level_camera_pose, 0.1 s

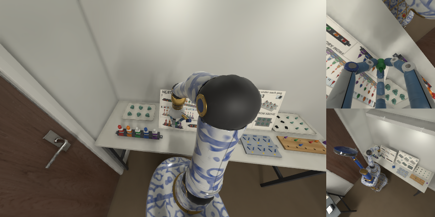R 77 566 406, 0 100 -1, -99 0 -14, 17, tips 0 -17 146, 15 9 146, -14 8 146. Base. Camera 1508, 0 73 69, 100 0 0
R519641352500600499401500486017t500500500i500500500m500500500 B500500500

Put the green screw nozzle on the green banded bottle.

R506642352500600499414499449003t500506498i492496496m507496497
